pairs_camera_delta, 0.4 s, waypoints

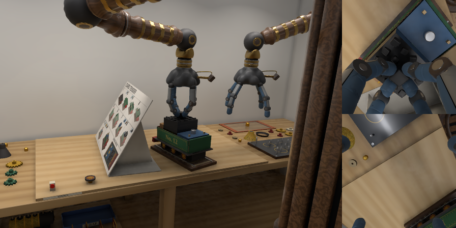R 330 -27 1289, -5 97 25, -79 12 -60, 195, tips 0 -107 179, 107 0 179, 0 107 179, -107 0 179. L 41 -9 1179, -5 97 25, 61 23 -76, 20, tips 0 20 178, 20 1 179, 0 -20 179, -20 1 179. Base. Camera 479, 5 -97 -25

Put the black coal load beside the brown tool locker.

R: position x=+0 y=+0 z=+0 rotation rx=+0.3 ry=-0.1 rz=+0.3 grip=-1 thumb thumb_x=+0 thumb_y=+0 thumb_z=+0 index index_x=+0 index_y=+0 index_z=+0 middle middle_x=+0 middle_y=+0 middle_z=+0 ring ring_x=+0 ring_y=+0 ring_z=+0 | L: position x=-2 y=+40 z=+10 rotation rx=-0.4 ry=+0.1 rz=-0.4 grip=-14 thumb thumb_x=+0 thumb_y=-11 thumb_z=-6 index index_x=-18 index_y=+0 index_z=-10 middle middle_x=+0 middle_y=+18 middle_z=-10 ring ring_x=+18 ring_y=+0 ring_z=-10 | base forward=+0 left=+0 turn_left=+0.0
